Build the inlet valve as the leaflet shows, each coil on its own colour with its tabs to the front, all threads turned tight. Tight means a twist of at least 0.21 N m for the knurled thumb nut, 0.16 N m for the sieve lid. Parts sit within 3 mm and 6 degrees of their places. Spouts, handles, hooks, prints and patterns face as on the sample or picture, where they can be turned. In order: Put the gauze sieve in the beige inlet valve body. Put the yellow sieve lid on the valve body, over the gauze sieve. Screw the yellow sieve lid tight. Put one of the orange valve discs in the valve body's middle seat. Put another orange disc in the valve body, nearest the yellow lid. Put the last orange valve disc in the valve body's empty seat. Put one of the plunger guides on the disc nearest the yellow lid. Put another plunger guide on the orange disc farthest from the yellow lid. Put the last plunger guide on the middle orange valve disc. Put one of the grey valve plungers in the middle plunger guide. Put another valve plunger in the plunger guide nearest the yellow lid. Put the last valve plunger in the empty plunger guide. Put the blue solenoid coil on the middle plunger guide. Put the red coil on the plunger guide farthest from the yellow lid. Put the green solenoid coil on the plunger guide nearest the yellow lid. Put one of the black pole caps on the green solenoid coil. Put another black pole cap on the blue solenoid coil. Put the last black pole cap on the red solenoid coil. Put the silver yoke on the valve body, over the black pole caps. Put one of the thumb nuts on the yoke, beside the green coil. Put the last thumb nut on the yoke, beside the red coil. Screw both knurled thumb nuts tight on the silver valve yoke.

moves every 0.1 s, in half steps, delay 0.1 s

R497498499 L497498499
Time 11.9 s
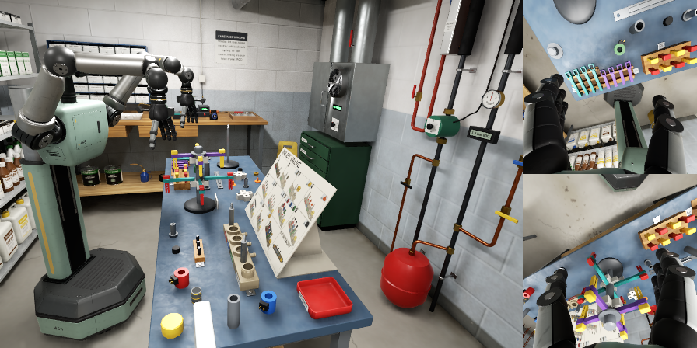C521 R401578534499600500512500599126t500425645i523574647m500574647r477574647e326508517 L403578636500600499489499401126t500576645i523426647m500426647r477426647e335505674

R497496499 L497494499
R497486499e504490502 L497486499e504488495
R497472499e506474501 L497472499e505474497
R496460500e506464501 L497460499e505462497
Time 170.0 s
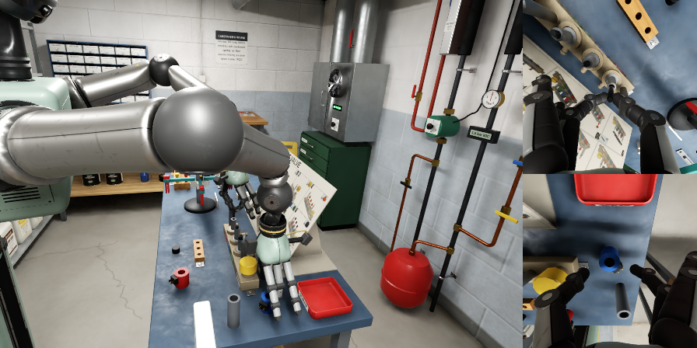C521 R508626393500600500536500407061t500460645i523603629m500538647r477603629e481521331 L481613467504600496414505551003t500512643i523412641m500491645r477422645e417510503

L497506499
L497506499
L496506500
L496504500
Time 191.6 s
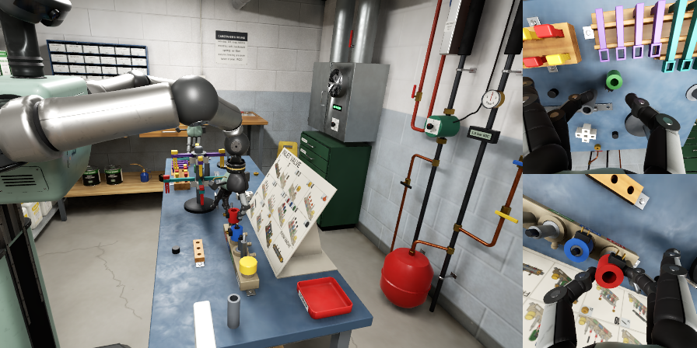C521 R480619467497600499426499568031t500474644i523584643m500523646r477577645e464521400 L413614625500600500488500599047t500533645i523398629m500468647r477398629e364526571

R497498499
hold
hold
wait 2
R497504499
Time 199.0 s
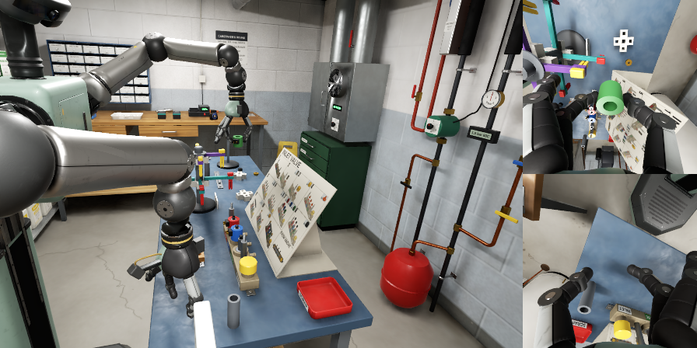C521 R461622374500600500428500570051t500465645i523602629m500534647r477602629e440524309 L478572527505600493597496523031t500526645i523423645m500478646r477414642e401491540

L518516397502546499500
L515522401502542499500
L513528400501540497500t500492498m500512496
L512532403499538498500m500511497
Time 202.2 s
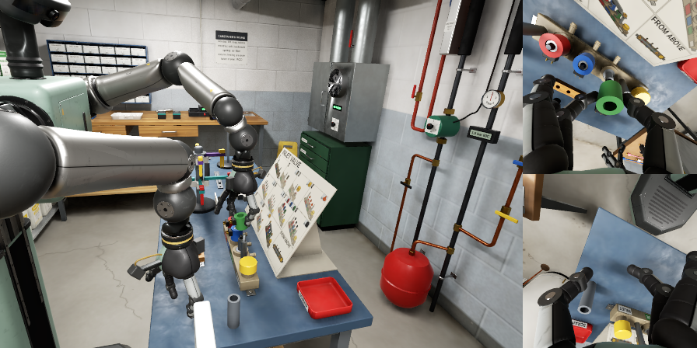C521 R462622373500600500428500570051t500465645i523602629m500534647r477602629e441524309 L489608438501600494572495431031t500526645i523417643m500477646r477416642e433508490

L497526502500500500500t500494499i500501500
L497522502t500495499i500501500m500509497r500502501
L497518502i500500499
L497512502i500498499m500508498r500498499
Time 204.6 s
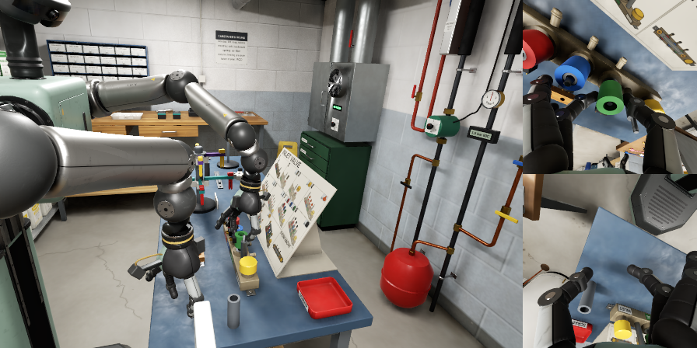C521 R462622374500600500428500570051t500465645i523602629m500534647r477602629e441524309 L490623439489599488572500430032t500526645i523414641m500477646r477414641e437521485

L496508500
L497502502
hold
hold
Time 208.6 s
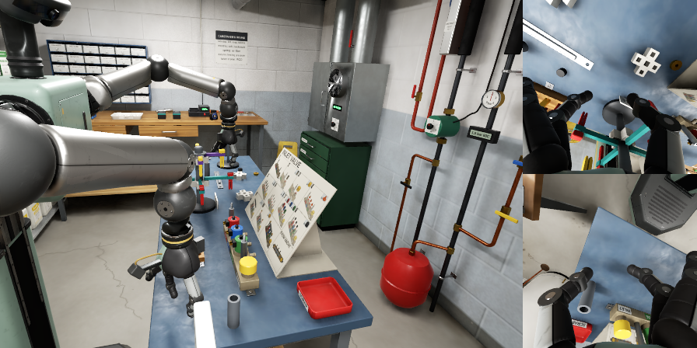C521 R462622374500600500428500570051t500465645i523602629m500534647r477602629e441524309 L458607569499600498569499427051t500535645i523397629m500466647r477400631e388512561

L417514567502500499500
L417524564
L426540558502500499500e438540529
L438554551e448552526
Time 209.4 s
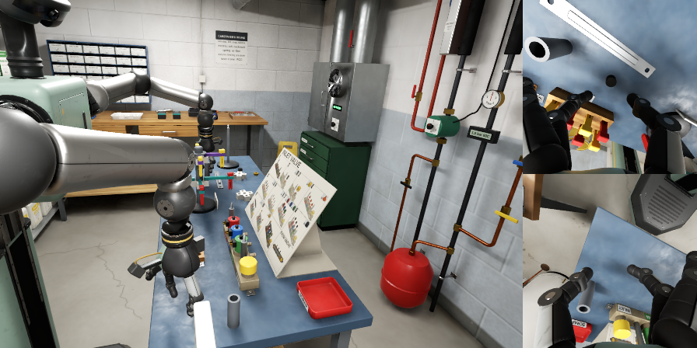C521 R462622374500600500428500570051t500465645i523602629m500534647r477602629e441524309 L434624588500600499569500427051t500535645i523397629m500466647r477400631e368525571

hold
hold
hold
hold
hold
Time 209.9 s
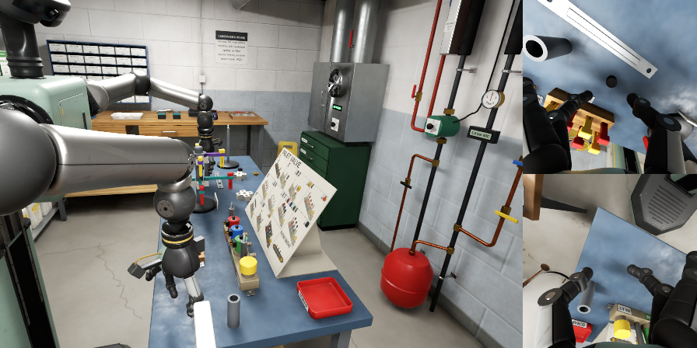C521 R462622374500600500428500570051t500465645i523602629m500534647r477602629e441524309 L434624588500600500569500427051t500535645i523397629m500466647r477400631e367526571

L501498497
hold
hold
hold
R490500518t500501500m500498500
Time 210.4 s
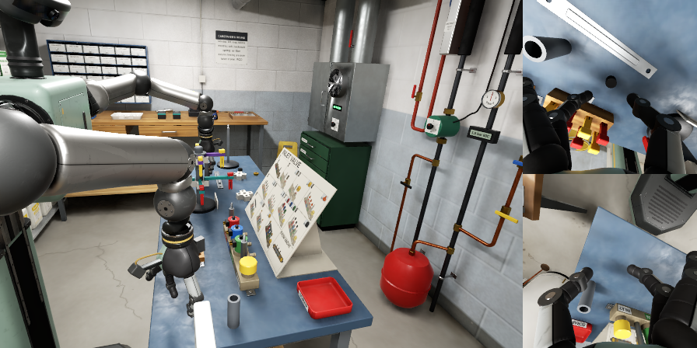C521 R462622374500600500428500570051t500465645i523602629m500534647r477602629e441524309 L435624588500600500569500427051t500535645i523397629m500466647r477400631e368526571

R482502542t500505500i500498502m500492499r500498502
R475504565t500501500i500501500m500499500r500501500
R469506583500502500500t500504500i500500501m500494499r500499500
R468508591t500499500i500500499m500502500r500501499
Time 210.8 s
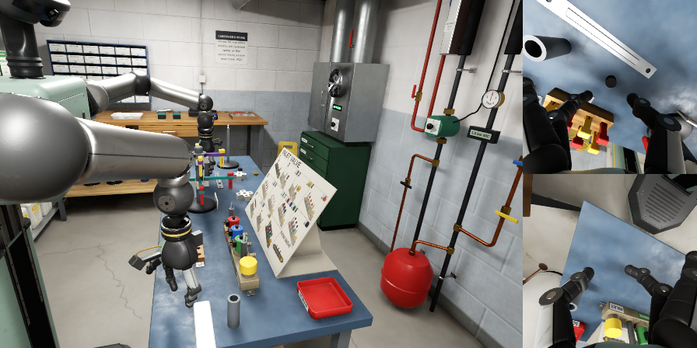C521 R458623385500600500428500570045t500467645i523603629m500530646r477603629e451522321 L435624588500600500569500427051t500535645i523397629m500466647r477400631e368526571

R466508592
R465506591502502499500t500499500i500501499
R465506591r500503497e546494611
R465508591501502502500e538496613
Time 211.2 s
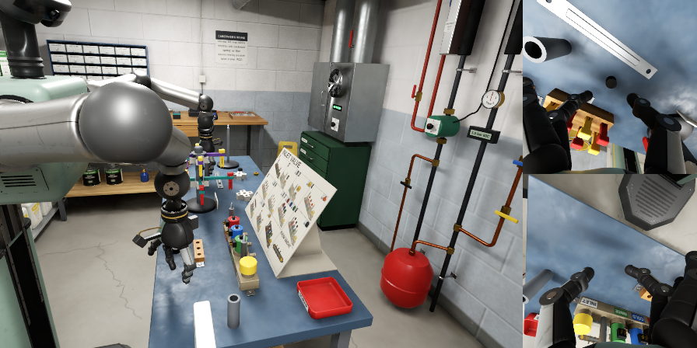C521 R451625403501600500429501571046t500467645i523602629m500531646r477601631e461521338 L435624588500600500569500427051t500535645i523397629m500466647r477400631e368526571

R465508591501502502500e530502611
R465506591r500503497
R467506590502502499500
R467508590
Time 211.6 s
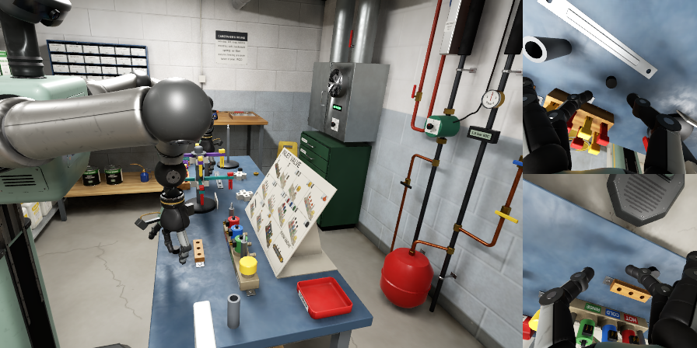C521 R443627426500600499430500572046t500467645i523603629m500531646r477600631e469521369 L435624588500600500569500427051t500535645i523397629m500466647r477400631e368526571

R467506587
R472504572e493506582
R479504553
R488502529
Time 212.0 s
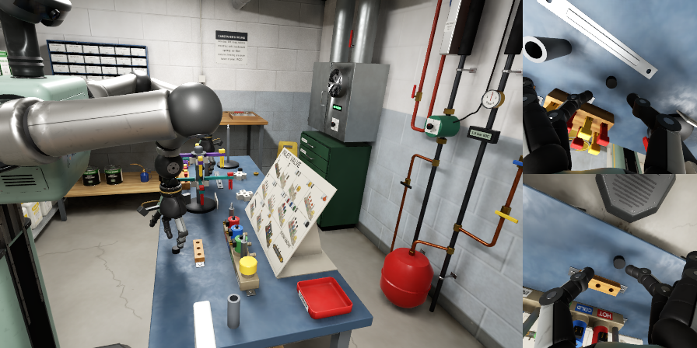C521 R437628444500600499431501572046t500467645i523603629m500531646r477600631e468523388 L435624588500600500569500427051t500535645i523397629m500466647r477400631e367526571

hold
hold
hold
hold
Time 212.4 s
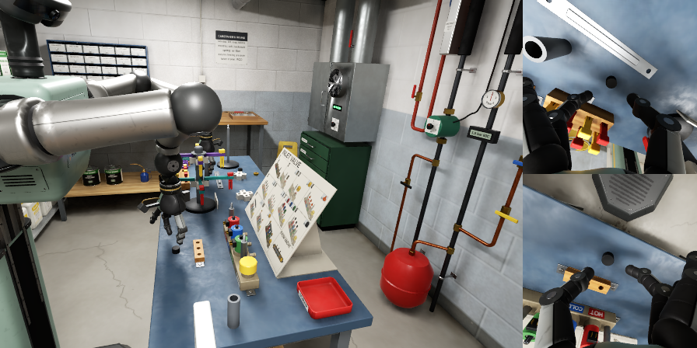C521 R436629446500600500431500572046t500467645i523603629m500531646r477600631e468524389 L435624588500600500569500427051t500535645i523397629m500466647r477400631e368526571

hold
hold
R500498496
hold
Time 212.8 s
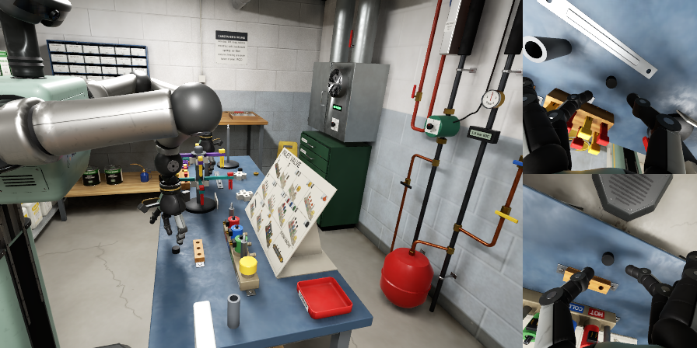C521 R436629446500600500431500572046t500467645i523603629m500531646r477600631e468524389 L435624588500600500569500427051t500535645i523397629m500466647r477400631e367526571

hold
hold
R498516497t500501500m500499500r500502498
R500534496t500505500m500495500
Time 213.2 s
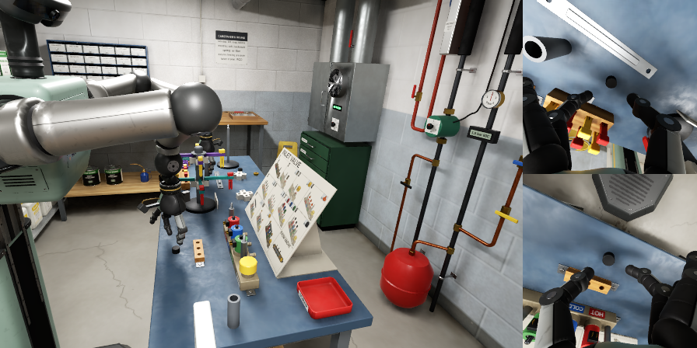C521 R436629446500600500431500572046t500467645i523603629m500531646r477600631e468524389 L435624588500600500569500427051t500535645i523397629m500466647r477400631e368526571

R501540494t500508500m500492500
R502538496t500511500m500489500
R498530497t500506500m500496500r500503497
R498520497t500509498i500498502m500487497r500502498
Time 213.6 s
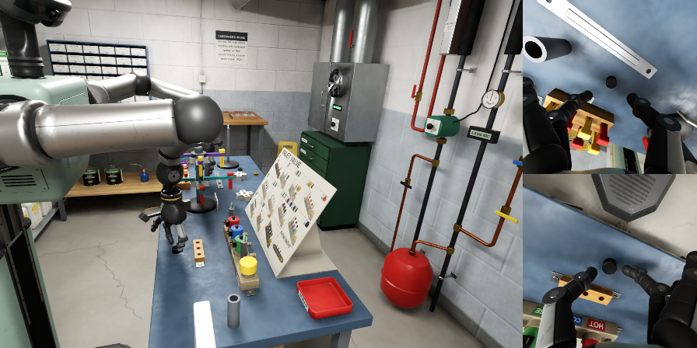C521 R436637446500600500431500572033t500473645i523603629m500524646r477599632e468530390 L435624588500600500569500427051t500535645i523397629m500466647r477400631e368526571

Rt500501500i500500501m500499500r500503497
R499502498t500503501m500497501
Rt500505499m500494499
R499498498t500517494i500497503m500475489r500501499
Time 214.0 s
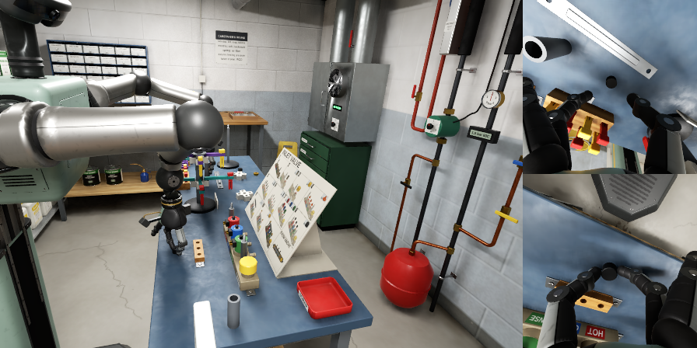C521 R436639446500600500431500572023t500478645i523602630m500519646r477599633e468532390 L435624588500600500569500427051t500535645i523397629m500466647r477400631e367526571

Rt500527487i500495504m500462477r500498502
R499496498t500524489i500492506m500467481r500495504
R501480497t500521491i500493505m500471485r500494504
R510464496t500518492i500493505m500473487r500494504
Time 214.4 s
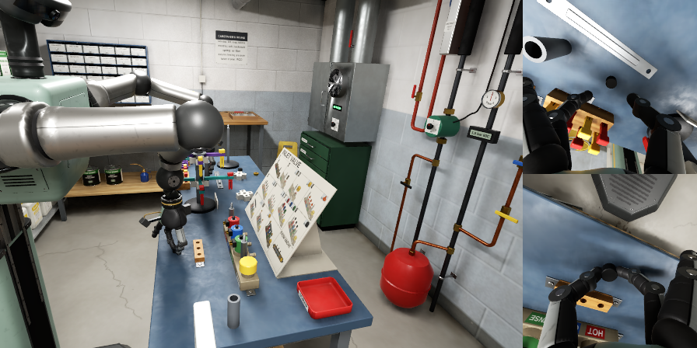C521 R436639446500600500431500572016t500482644i523595635m500515645r477595636e468531390 L435624588500600500569500427051t500535645i523397629m500466647r477400631e368526571

R533456493500498500500t500517494i500493504m500475489r500495504e500462477
R558454487500494500500t500516494i500493504m500476489r500493504e500458462
R574454486501492502500t500515495i500493504m500477490e501464450
R583456486501488502500t500513495i500493504m500479491r500496502e499468453
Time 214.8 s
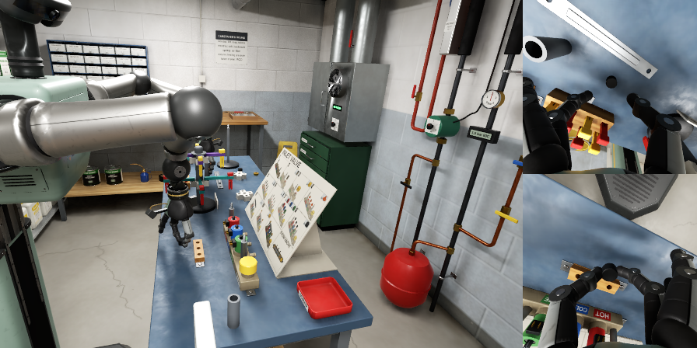C521 R446629444500600500428500570017t500482644i523587640m500516645r477587641e469522381 L435624588500600500569500427051t500535645i523397629m500466647r477400631e368526571

R585456485501486502500t500512496i500493504m500480492r500496502e496468460
R586456486500484500500t500511496i500493503m500482493r500495502
R583456486500484500500m500483493
R583456486501486502500t500510497m500484494r500496502
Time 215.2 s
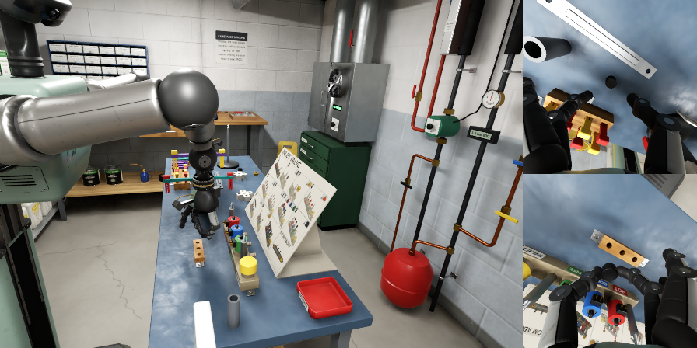C521 R465620442499600501421499561017t500481644i523579644m500516646r477581644e467515373 L435624588500600500569500427051t500535645i523397629m500466647r477400631e367526571

R584458483500488500500r500497501
R582462484500492500500t500509497m500485494
R564480488500494500500m500486495
R544502491t500508497m500487495
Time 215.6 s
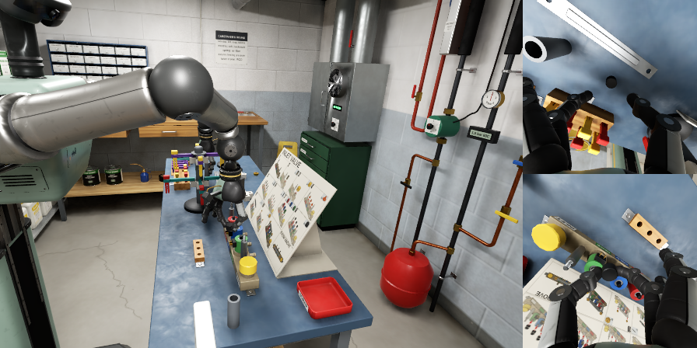C521 R481612439498600501417498555017t500481644i523577645m500516646r477578645e467512371 L435624588500600500569500427051t500535645i523397629m500466647r477400631e367526571

R523508495
hold
R498498497502498499500m500488495
Re498494504
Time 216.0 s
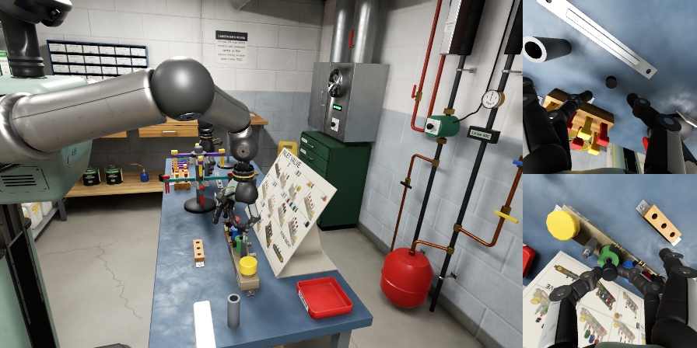C521 R487613438498600501416498554018t500481644i523577645m500516646r477577645e467513371 L435624588500600500569500427051t500535645i523397629m500466647r477400631e367526571

Rt500507497
hold
R499500498t500508497m500486495
R499510498501500502500t500510497m500485494
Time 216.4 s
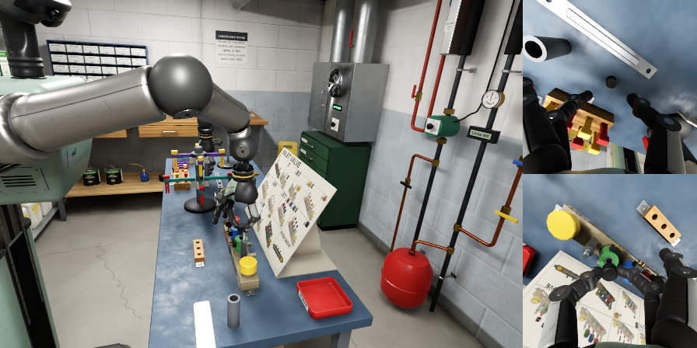C521 R487613438498600501415497553018t500481644i523577645m500516646r477577645e466512371 L435624588500600500569500427051t500535645i523397629m500466647r477400631e367526571

R499518498500500504500t500511496m500483493
R498518497
R499514498t500511496
R497508499
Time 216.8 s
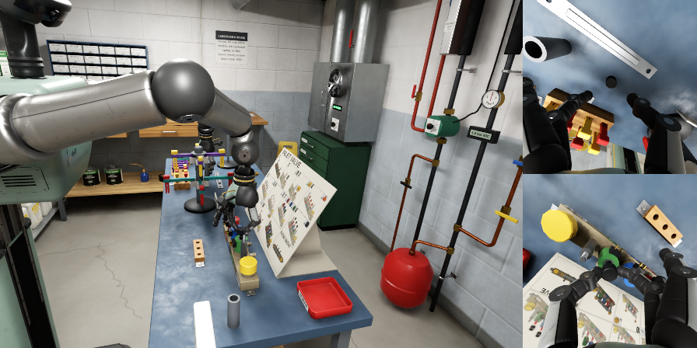C521 R487616438496600501416496553017t500481644i523577645m500516646r477577645e467514372 L435624588500600500569500427051t500535645i523397629m500466647r477400631e367526571

R496506498
R498506497
R498506497
R499506498
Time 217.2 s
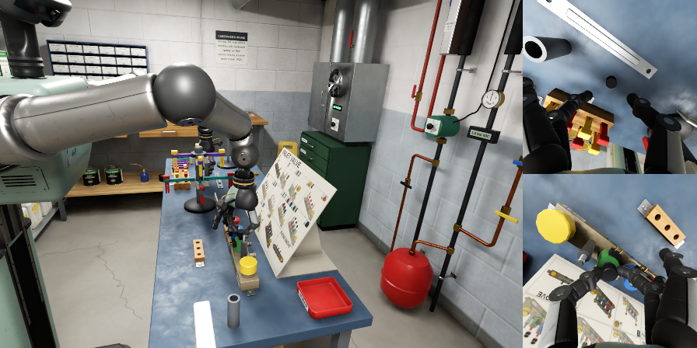C521 R487618438496600502416496553017t500481644i523577645m500516646r477577645e467515372 L435624588500600500569500427051t500535645i523397629m500466647r477400631e367526571

R499506498
hold
hold
hold
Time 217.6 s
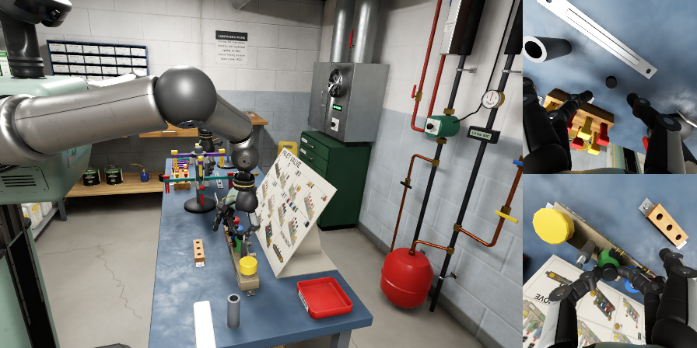C521 R487620438496600502416496553017t500481644i523577645m500516646r477577645e468516373 L435624588500600500569500427051t500535645i523397629m500466647r477400631e367526571

R498498497t500505498m500491497 L500522496t500496500m500504500r500497498
R498500497t500499500m500499500 L501546494500502500500t500493500m500507500
Rm500501500 L500556496t500489500m500510500e521530499
R499498498 L501554497t500488500m500512500e514530500
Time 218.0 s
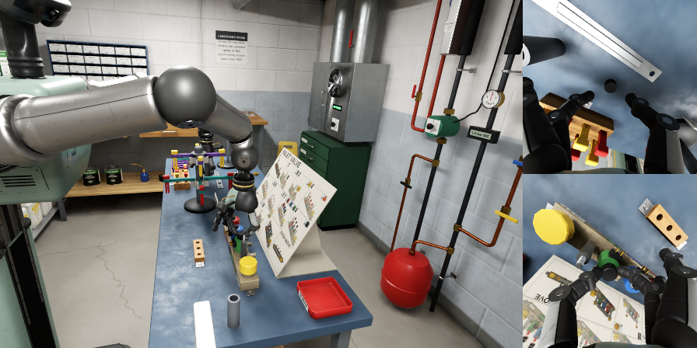C521 R487620438496600502416496553020t500480644i523577645m500517646r477577645e468516373 L435633588500600500568500427040t500530645i523397629m500472647r477398630e370530571

R499494498t500499500m500501500 L498540497t500494500m500505500e513526499
R498488497i500502499m500501500r500502499 L498526497t500490497i500503502m500514496r500502502e507520500
R498472497t500495500i500503499m500505500r500503499 L498510497t500498500i500501500m500502500r500499500e504516500
R497456495500502500500t500491500i500514493m500510500r500514493 Lt500496500i500499500m500503500
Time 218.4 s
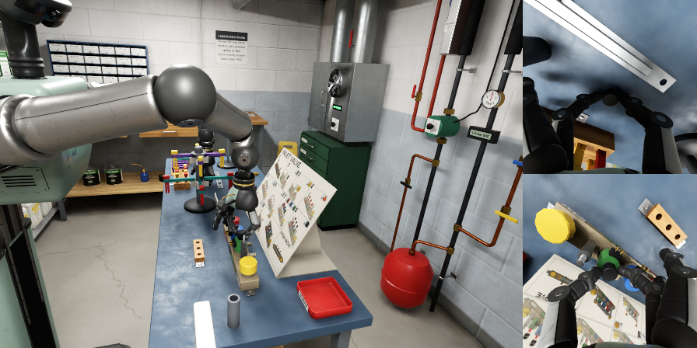C521 R487618438496600501415496553022t500479644i523578644m500519646r477578645e467516372 L435640588500600500568500427021t500521644i523399630m500482645r477398630e371533571

R497438488500510500500t500488500i500517491m500512500r500517491 L499496498t500490497i500501501m500513495r500501501
R499434472500522500500t500490500i500516490m500510500r500516490 Lt500481492i500503503m500528486r500505504
R501460445500542500500i500511492r500511492e493482448 Lt500479490i500506505m500531484r500508506
R503490422500562500500m500503500e495500428 L500494496t500483492i500506505m500525488r500507506
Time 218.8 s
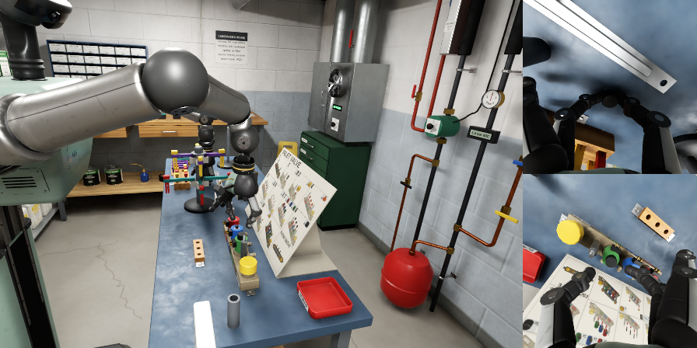C521 R488605432497600502427496568046t500467644i523596635m500531646r477596635e465509364 L435640588500600500568500427016t500518644i523401632m500484645r477402633e371534571

R502508421500570500500i500507494e495514432 L503476493t500483493i500506505r500506505
R502512432499570498500i500504496r500504497e494516445 L510458486i500507505m500524489r500507505
R502510442499570498500i500503497r500504496e490500457 L530450469t500484494i500507504
R500508451499570498500r500504496e489498464 L552450451500498500500i500507504m500524490
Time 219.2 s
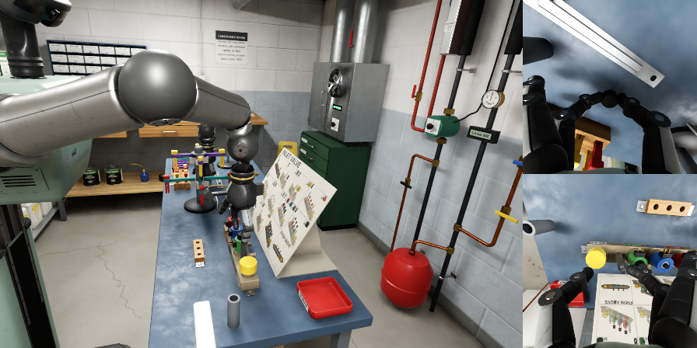C521 R488607419499600503465497594049t500466644i523601631m500532646r477599632e464511352 L437634586500600500568500427016t500518644i523408637m500484645r477409639e370532571

R501508452500572500500e491508463 L565450438t500485494i500507504r500504503
R501510450500572500500i500501499 L570450435501498502500i500507504m500523490r500505503
R501508450498570501500 L572450434501496502500t500486495i500507504m500522491r500504502
R501508450498572501500 L571452432t500487495i500507503m500520491r500500499
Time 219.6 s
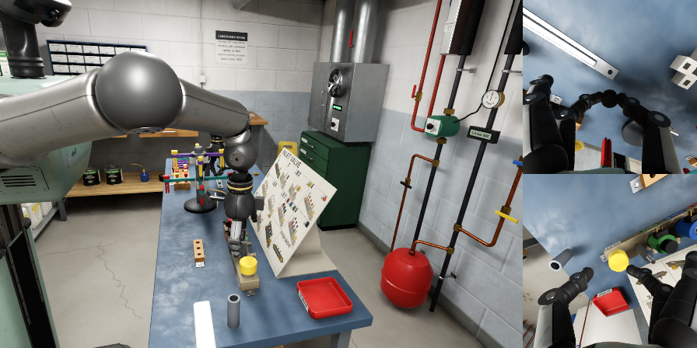C521 R489609408500600502519498598049t500466644i523602629m500532646r477602629e461513343 L452623573500600500569500428016t500518644i523416642m500484645r477415642e381527567

R500508448500570500500e487504468 L569454433500498500500t500488496i500505503m500519492r500501500
R500510443500570500500e483494468 L569454433500496500500t500489496m500518493r500503502e573464451
R501510431498570501500e482504460 L569454433502496499500m500517493r500506503e574460444
R503514422498566501500e479518452 L569454433502496499500t500489496r500504502e573472443
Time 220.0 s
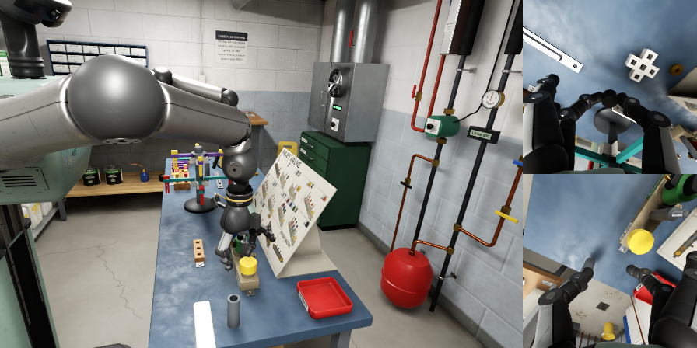C521 R489612397500600501567499574049t500466644i523603629m500532646r477603629e458514335 L468613558499600500571500430017t500518644i523421645m500484646r477417643e396521559

R501514426500554500500e477520453 L567456427500494500500t500490496m500516494e573474435
R500510441500536500500 L562460426501494502500m500515494r500502500e569466426
R499504465500520500500 L561462424500494500500
L560462419502494499500r500502501
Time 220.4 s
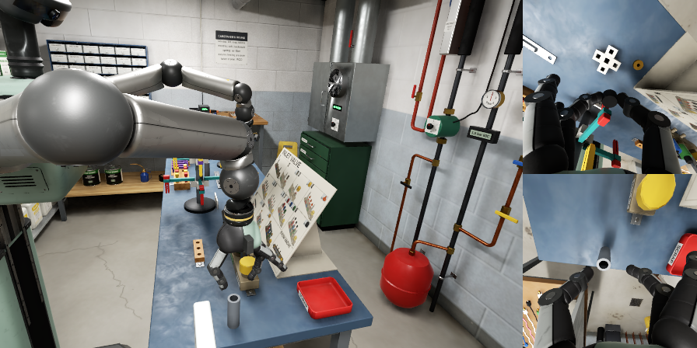C521 R490614382500600500589500546049t500466644i523603629m500532646r477603629e453517324 L483604542499600501574501433017t500518644i523422645m500484646r477421645e410514546

L553470415500494500500e558488419
L543478411500494500500e550486419
L533482406502494499500
L525488397502494499500
